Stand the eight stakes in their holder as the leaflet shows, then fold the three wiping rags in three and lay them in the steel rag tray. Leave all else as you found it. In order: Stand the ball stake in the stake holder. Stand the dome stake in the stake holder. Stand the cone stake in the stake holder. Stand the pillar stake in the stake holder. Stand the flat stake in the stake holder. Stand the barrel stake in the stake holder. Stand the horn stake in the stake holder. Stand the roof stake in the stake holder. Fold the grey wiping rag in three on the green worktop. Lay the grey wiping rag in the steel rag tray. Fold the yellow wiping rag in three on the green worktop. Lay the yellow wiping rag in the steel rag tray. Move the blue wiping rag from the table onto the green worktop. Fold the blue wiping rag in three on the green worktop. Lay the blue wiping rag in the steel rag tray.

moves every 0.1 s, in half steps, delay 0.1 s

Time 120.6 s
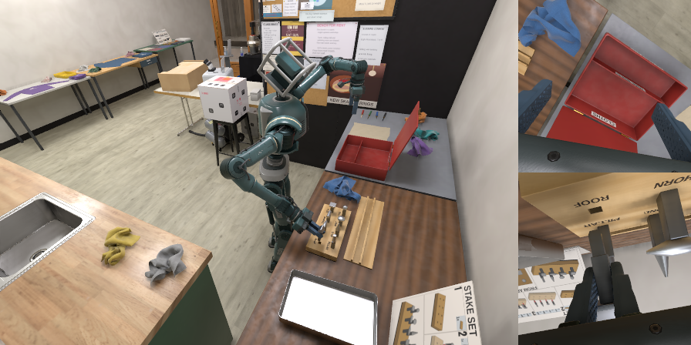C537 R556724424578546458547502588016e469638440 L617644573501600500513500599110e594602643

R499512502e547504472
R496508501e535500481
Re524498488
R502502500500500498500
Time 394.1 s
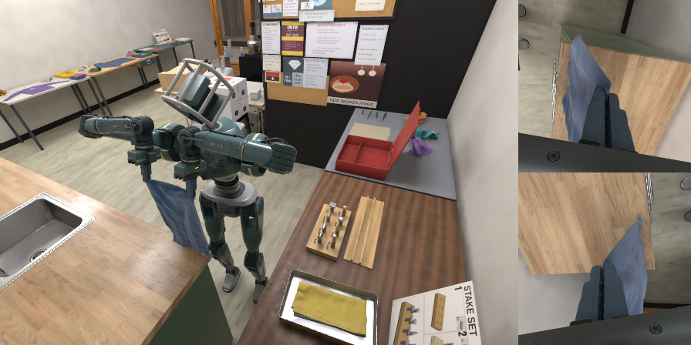C537 R382644433485595471544532584003e320604478 L430644408485595471456468416003e509601400

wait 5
R501502498 L501502498
R505502497 L505502497
R507504496 L507504496
R507504494 L507504496
R505504495 L505504497
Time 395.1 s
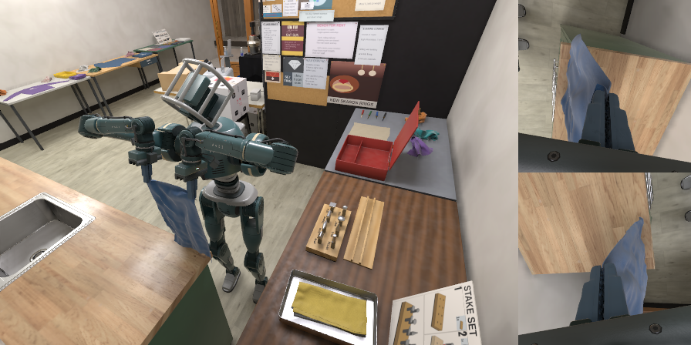C537 R382644433485595471544532584003e321603477 L431644407485595471456468416003e510602400

R503502497 L503504497
R501506498 L501506498
R500510498 L499510496
R499516496 L497516495e502502500
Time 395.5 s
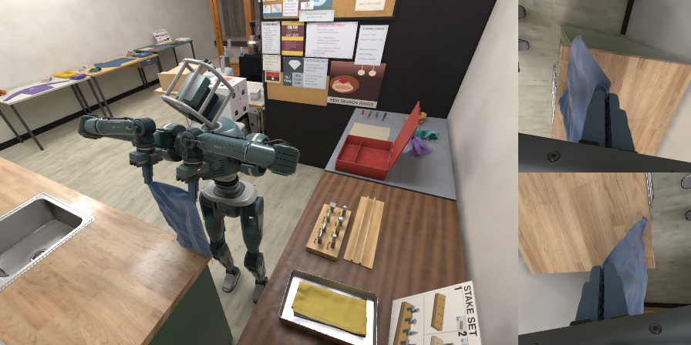C537 R383645432485595471544532584003e322603475 L432645407485595471456468416003e511602399

R496520493e498504500 L496518493
R493522487 L495520487502500500500
R490524484501500498500 L492526483
R488528478 L487528479502500500500
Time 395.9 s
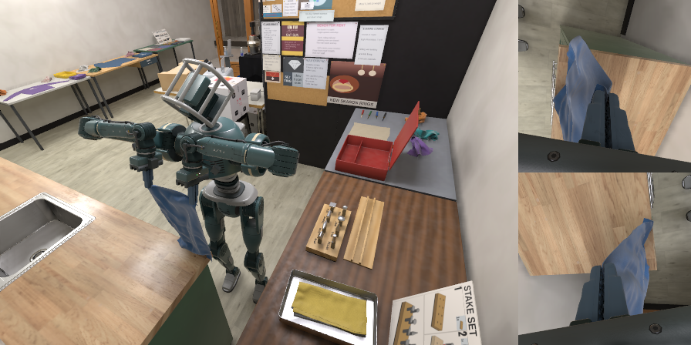C537 R382649430485595471544532584003e321605475 L431649405486595472456468416002e511604399

R485530473504500499500 L486530475504500499500
R482532469 L484532469
R482534467501500498500 L482534467501500498500
R482534467503500497500 L479534466503500497500
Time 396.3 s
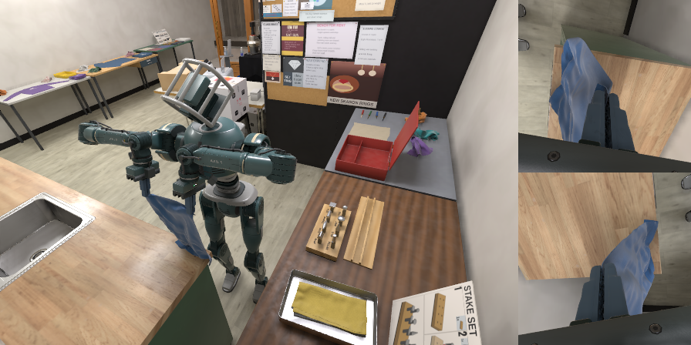C537 R379657423486596474544530585003e319611472 L428657398486596474456471415002e508609395

R479534466 L479534466
R481534464502500500500 L481534465502500500500
R483534465503502497500 L481534465504500499500
R481534465e500514490 L481534464e484514492
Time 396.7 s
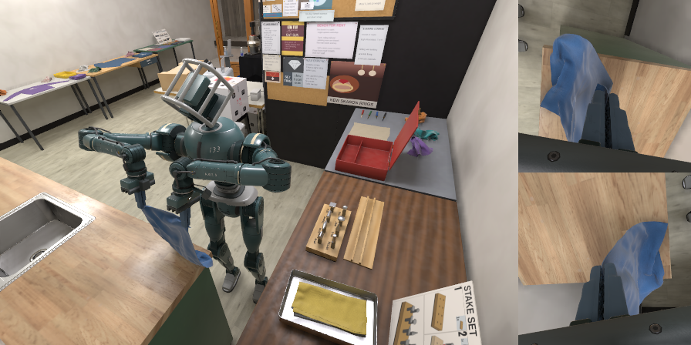C537 R375665415488596476545526586003e318616470 L424665390488596476456473414002e504614392

R479534466502500500500 L481534464502500500500
R481534465502500500500 L481532465502500500500
R481534465501500498500 L481534465
R481534465501500498500 L481534464502500500500
